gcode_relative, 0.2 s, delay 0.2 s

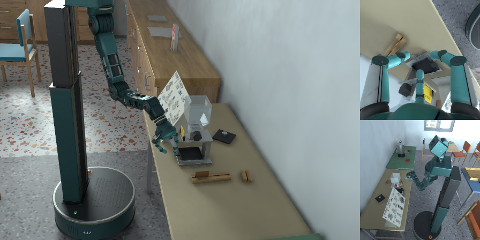R 464 -362 150, 34 3 -94, -46 88 -14, 51, tips 0 -34 153, 29 17 152, -29 17 152. Base. Camera 397 -1693 1114, 6 86 -51, 100 -2 8

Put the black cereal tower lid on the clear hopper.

G91 G1 X38.4 Y-19.0 Z18.8 A-0.1 B3.1 C-2.8 S51.0
